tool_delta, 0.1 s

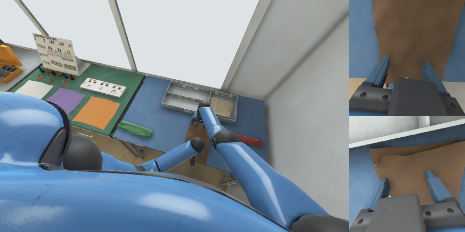R 180 883 454, 0 100 0, 96 1 -29, 80. L 126 860 250, 6 98 16, 91 2 -41, 70. Base. Camera 898, 0 86 51, 100 0 0

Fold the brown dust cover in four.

R500500501500500500501 L501481498500501506506 B500500500
